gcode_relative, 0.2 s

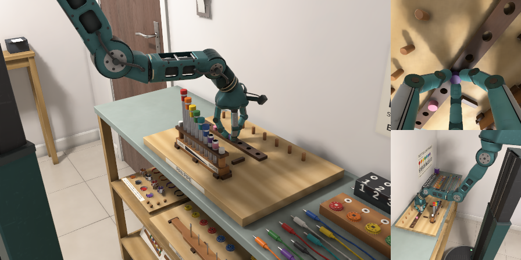R 487 -193 52, 0 0 -100, -97 22 0, 16, tips 0 -17 153, 13 8 153, -14 8 153. Base. Camera -360 -800 573, 67 60 -44, 65 -76 -5

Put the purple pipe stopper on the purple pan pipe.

G91 G1 X-0.5 Y-0.9 Z8.0 A-0.1 B0.0 C0.2 S0.0
M100 (thumb) 0.0 21.4 -14.5
M100 (index) -25.1 -14.1 -22.9
M100 (middle) 25.1 -14.1 -23.1
